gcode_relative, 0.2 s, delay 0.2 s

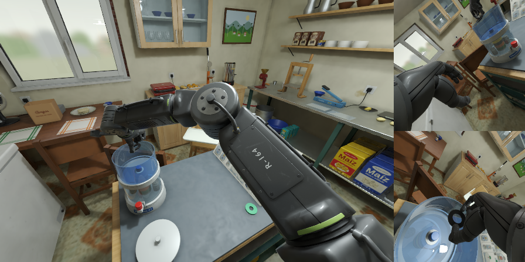R 659 -18 297, 2 -2 -100, 93 -38 2, 22, tips 14 16 91, 14 62 92, 5 38 53, -9 36 47, -19 35 43. L 460 350 260, 28 -13 -95, -87 39 -31, 40, tips 12 -13 104, 20 -66 105, 5 -65 105, -9 -33 56, -18 -32 50. Base. Head -26 32. Camera 135 -35 665, 76 -37 -53, -44 -90 0

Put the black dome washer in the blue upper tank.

T1 G91 G1 X-5.1 Y1.5 Z-13.2 A0.0 B0.3 C0.7 S6.9
T2 G91 G1 X0.1 Y0.3 Z-0.2 A0.0 B0.0 C0.0 S40.1
